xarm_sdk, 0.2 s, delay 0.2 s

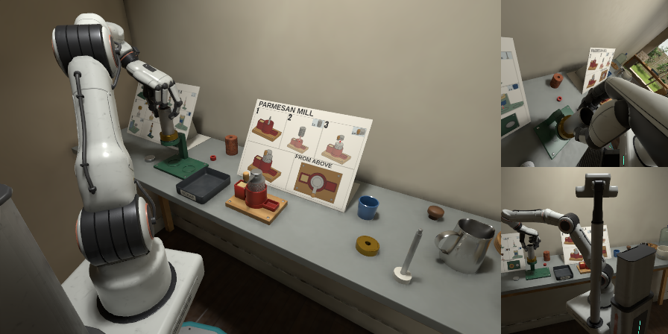R 616 190 1050, 0 0 -100, 6 -100 0, 40, tips 21 36 176, 34 97 177, 9 97 177, -14 61 80, -31 60 72. Base. Camera -266 -343 1388, 84 20 -51, 22 -98 -1
arm.set_servo_cartesian([615.7, 190.0, 1050.0, -179.9, -0.3, 3.2])
arm.set_gripper_position(247)
arm.move_thumb(21.3, 36.1, 176.2)
arm.move_index(33.6, 97.3, 177.5)
arm.move_middle(9.0, 96.9, 177.3)
arm.move_ring(-14.0, 60.8, 79.9)
arm.move_little(-31.3, 59.6, 72.3)
base.move(0.0, 0.0, 0.0)

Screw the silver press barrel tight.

arm.set_servo_cartesian([616.6, 189.5, 1049.1, -180.4, 0.6, 1.2])
arm.set_gripper_position(269)
arm.move_thumb(22.0, 33.7, 176.6)
arm.move_index(33.6, 98.5, 177.6)
arm.move_middle(9.1, 98.9, 177.6)
arm.move_ring(-14.1, 60.7, 79.8)
arm.move_little(-30.9, 59.6, 72.5)
base.move(0.1, 0.0, 0.0)
